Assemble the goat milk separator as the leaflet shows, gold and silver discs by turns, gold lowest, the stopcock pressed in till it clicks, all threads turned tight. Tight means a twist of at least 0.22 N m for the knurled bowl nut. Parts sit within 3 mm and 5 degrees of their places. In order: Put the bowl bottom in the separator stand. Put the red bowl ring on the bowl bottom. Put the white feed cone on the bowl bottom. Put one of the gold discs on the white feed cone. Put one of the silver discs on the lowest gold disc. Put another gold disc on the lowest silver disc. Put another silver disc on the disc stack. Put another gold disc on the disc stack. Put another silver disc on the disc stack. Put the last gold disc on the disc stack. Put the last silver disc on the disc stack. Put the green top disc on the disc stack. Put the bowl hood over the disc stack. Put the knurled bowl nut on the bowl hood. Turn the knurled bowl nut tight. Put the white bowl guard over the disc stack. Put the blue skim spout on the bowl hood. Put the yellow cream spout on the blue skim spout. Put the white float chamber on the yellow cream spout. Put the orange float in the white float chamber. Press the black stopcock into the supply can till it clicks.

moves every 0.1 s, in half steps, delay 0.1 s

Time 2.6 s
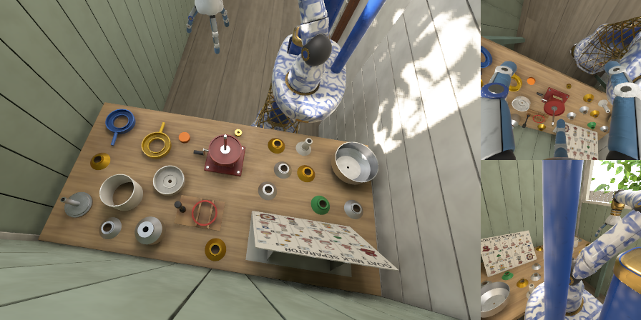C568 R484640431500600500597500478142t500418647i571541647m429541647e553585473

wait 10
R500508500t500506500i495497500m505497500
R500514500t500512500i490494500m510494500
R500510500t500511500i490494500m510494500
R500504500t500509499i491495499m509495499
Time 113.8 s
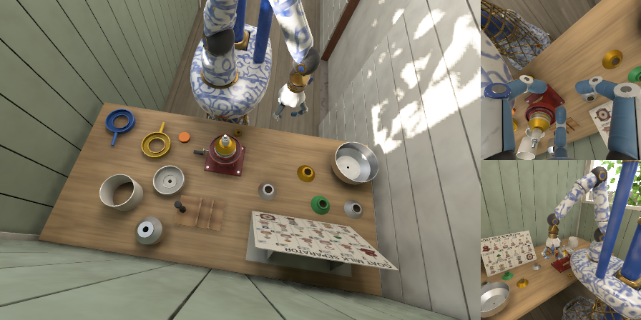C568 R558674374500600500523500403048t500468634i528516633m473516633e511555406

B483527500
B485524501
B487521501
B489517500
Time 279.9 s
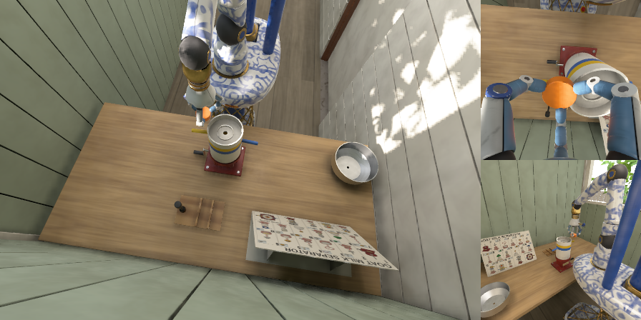C568 R484659356499600500581501442045t500467636i525514632m474515633e497552423

R582504456
R561514469
R535520480
R516516491
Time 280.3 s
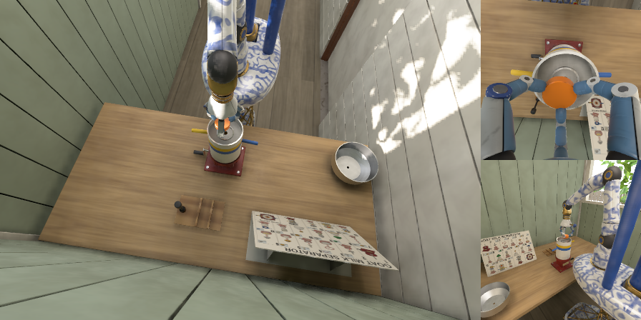C568 R497661349500600500581501442045t500467636i525514632m474515633e495554417

hold
hold
hold
hold
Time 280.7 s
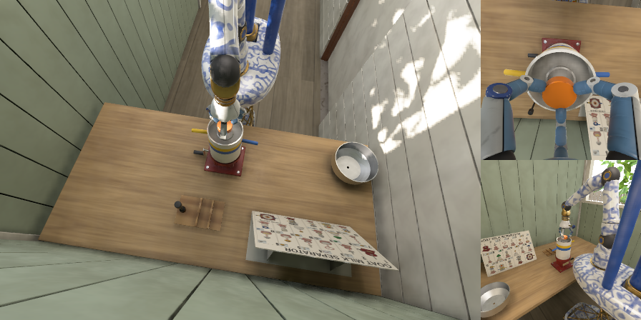C568 R498662348500600500581500442045t500467636i525514632m474515633e495554416

R502518500
R502538500
R502544500
R502536500
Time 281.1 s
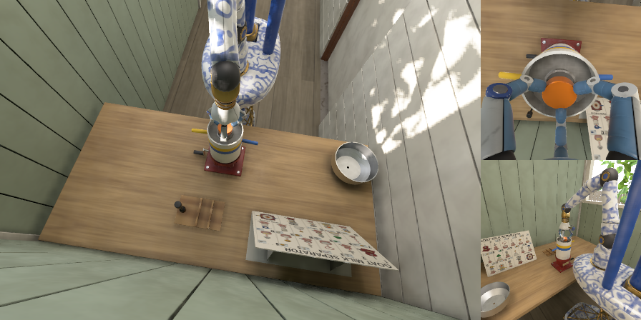C568 R498668348500600500581500442045t500467636i525514632m474515633e493555412

R500522502
hold
hold
hold
Rt500504498i496498499m504497499
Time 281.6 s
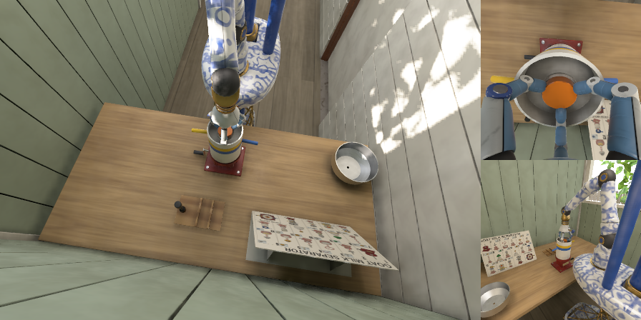C568 R498671349500600500581500442045t500467636i525514632m475515633e492556410

Rt500501500i499499500m501499500
Rt500499501i501500500m499500500
Ri501501500m499501500
Rt500497503i502501500m498501500
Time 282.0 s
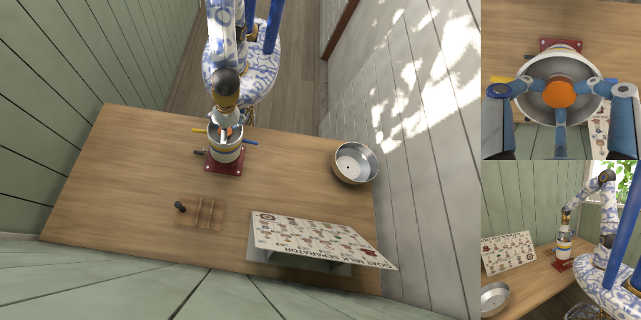C568 R498671349500600500581500442046t500467637i526514632m474515633e492556411

Rt500497503i503502501m497502501
Rt500495504i504502503m496502502
Rt500494503m496503502
Rt500495501i504503502m496503502
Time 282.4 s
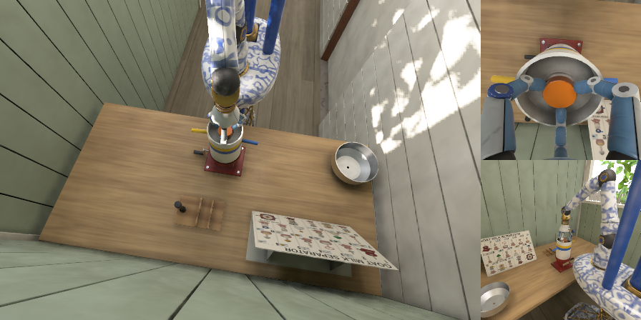C568 R498670349500600500581500442048t500466639i527515634m473516634e492556411

Rt500493501i505503502m495503502
Rt500496499
Rt500495499
Rt500495498i506504502m494503502
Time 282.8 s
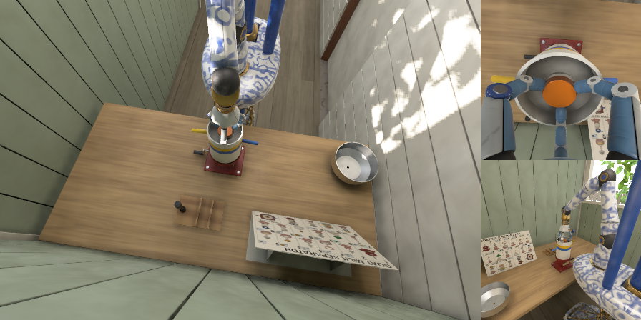C568 R498670349500600500581500442048t500465638i527515635m473516634e492556411

Rm494504502
Rt500495499i507504501
Rm493504502
R500502500t500494500
